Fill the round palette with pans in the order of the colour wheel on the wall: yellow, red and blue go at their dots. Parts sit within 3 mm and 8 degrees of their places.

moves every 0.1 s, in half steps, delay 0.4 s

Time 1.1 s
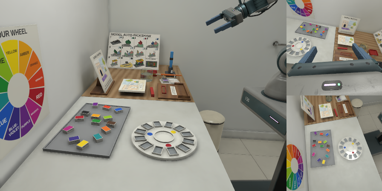C522 R579513508413550504492478597110e684449446

hold
R494502496
R483508493499502498500
R466516485498502496500
R452522479497504495500
R434530470496504493500
R419538462495506494500
R408542458495506494500
R406544457496508491500
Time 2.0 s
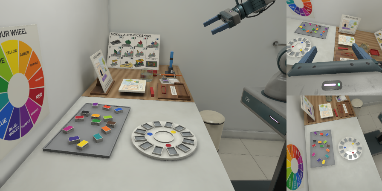C522 R573516506414552505493480598110e681447448

R406544457496508491500
R406544457494506492500
R406544457494506492500
R406544457496506491500
R407544456496506493500
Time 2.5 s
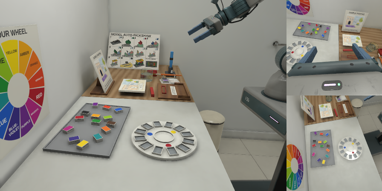C522 R551526495419558507498484599110e663443457

R408544458495506494500
R408544458494508492500
R406544459494508492500
R407546456494508492500
R409546460495508494500
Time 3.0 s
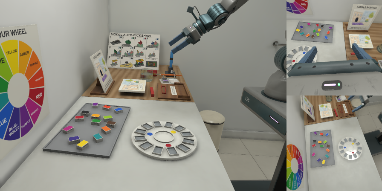C522 R527538484424564508502489599110e637444463

R409544460496506493500
R406546459496506493500
R407546461495506494500e412552494
R408548458494506492500e415556504
R410548462494508492500e417560512
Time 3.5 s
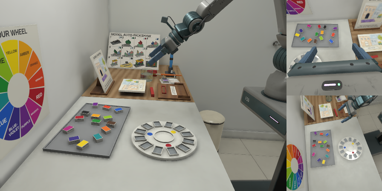C522 R505549474429570510507493600110e616451459

R411552459495508494500e417568512
R412552461496506493500e420574510
R414552462496506493500
R425550465495506494500
R441546471496504495500
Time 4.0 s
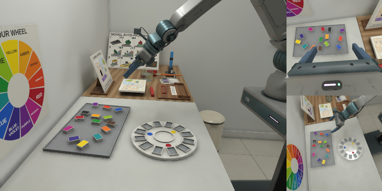C522 R479563462436576511514498599110e589468458

R460534482
R478524491e478534506
R491516495500500500500e489518510
hold
hold
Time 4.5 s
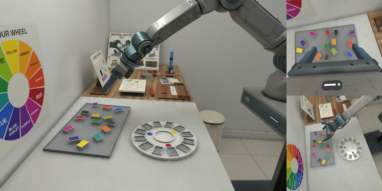C522 R462575454440580511518500598110e574486458

hold
R500500500500500500460
R496510500500500500460
R491522500499500503460
R479540503499500503466
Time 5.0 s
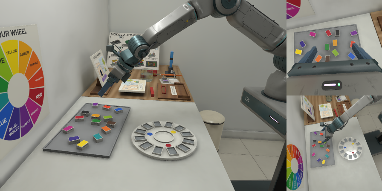C522 R461577454440580511518500598110e572488460

R468550507502500504500
R455566509502500504500
R449576509501500506500
R455572509501502506500
R468558507
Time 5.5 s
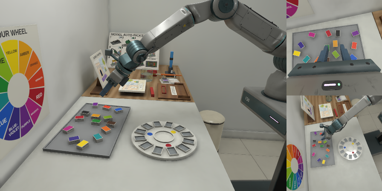C522 R457584455439579511518500598036e569495459

R483538502502500504500
R495526503
R498512501
hold
hold
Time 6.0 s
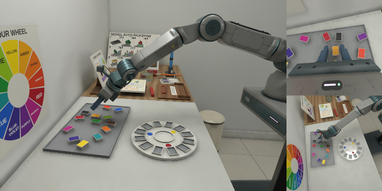C522 R448600456437577512519500598036e562513458

R500500500
R500502500
R501514502
R500526504
R500532504
R501530502
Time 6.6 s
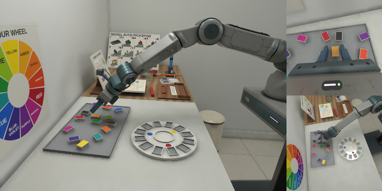C522 R447602456436576512519500598036e561515458

R502520499
R501512497
hold
R500502500
hold
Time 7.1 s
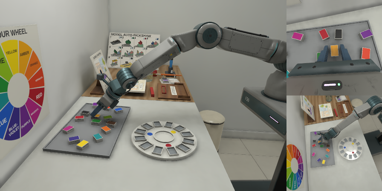C522 R447608457436576512519500598036e560519457

R500500500500500500485
hold
hold
hold
R500494500500500500495
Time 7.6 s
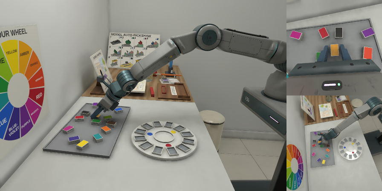C522 R447609457436576512519500598036e560520457

R500482500
R510468497498498501500
R528458493
R550452484500494500500
R576456474502490499500
R594466470502488499500
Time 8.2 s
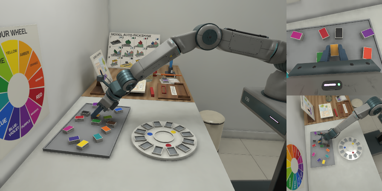C522 R447607457436576512519500598024e561517458

R602474468499488498500
R604480467499490498500
R606484466499490498500e557440412
R605486464500488500500e559450416
R606488466500488500500e558458427
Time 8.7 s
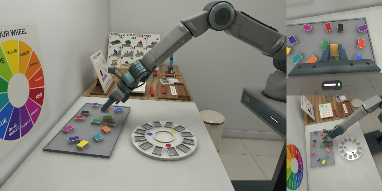C522 R465597451435576507511500599024e571493446

R604492467502488499500e559464433
R605494464502488499500e558468441
R605498464500488500500
R605498464500488500500
R606502466500488500500
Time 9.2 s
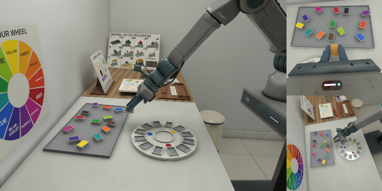C522 R492593443435576500501501600024e586480426

R605504464500486500500
R603508465500488500500e552492452
R600512467500488500500e554502442
R590516469502490499500e548516439
R573522476502490499500e539526439
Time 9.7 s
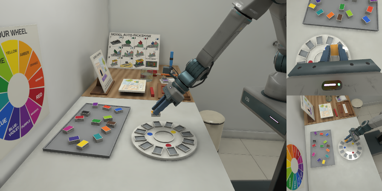C522 R519592434435576493490500600024e600474413

R550522484e523528451
R527522491499496498500e507526470
R512516497e497516486
Re496508495
hold
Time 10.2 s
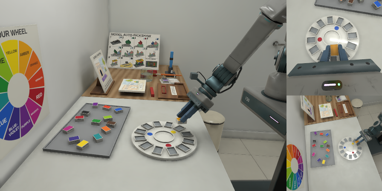C522 R540595427436576488481500598024e610476401

hold
hold
R504510503
R509522505
R509530505
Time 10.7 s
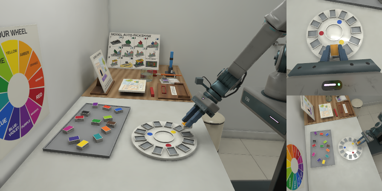C522 R544599426437576487479500598024e611480397

R504528503
R501524502
R500520500
R500516500
R500512500
R501510502
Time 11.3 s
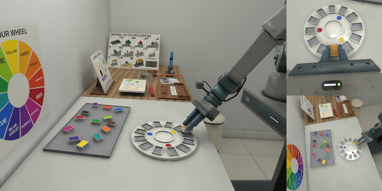C522 R545605426437576487480500598024e608487393

R500512500
hold
hold
R501502502
R501496502
